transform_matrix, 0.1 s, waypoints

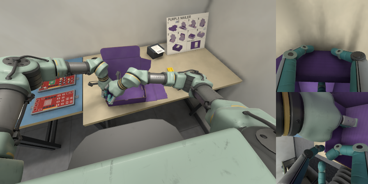R 468 91 109, 23 67 -71, -47 -56 -68, 10, tips 0 0 147, 17 10 108, -17 9 108. L 541 90 22, 0 0 -100, 88 47 0, 45, tips 0 36 143, 35 -13 146, -16 -11 141. Base. Head -13 55. Camera 97 -16 628, 55 -13 -82, -22 -98 0
right matrix: 0.855 -0.467 0.226 0.468 -0.485 -0.564 0.668 0.091 -0.185 -0.681 -0.709 0.109; gripper: 0.010; thumb: 0.000 0.000 0.147; index: 0.017 0.010 0.108; middle: -0.017 0.009 0.108
left matrix: -0.470 0.883 -0.004 0.541 0.883 0.470 0.001 0.090 0.002 -0.003 -1.000 0.022; gripper: 0.045; thumb: 0.000 0.036 0.143; index: 0.035 -0.013 0.146; middle: -0.016 -0.011 0.141
base: 0.000 0.000 0.000
head: -0.221 0.964

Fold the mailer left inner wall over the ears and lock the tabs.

right matrix: 0.854 -0.468 0.228 0.468 -0.487 -0.563 0.667 0.091 -0.184 -0.681 -0.709 0.109; index: 0.017 0.010 0.109; middle: -0.017 0.010 0.109
left matrix: -0.471 0.882 -0.008 0.541 0.882 0.471 -0.008 0.090 -0.003 -0.011 -1.000 0.021; gripper: 0.044; thumb: 0.000 0.029 0.144; index: 0.028 -0.016 0.147; middle: -0.023 -0.016 0.139
head: -0.219 0.963
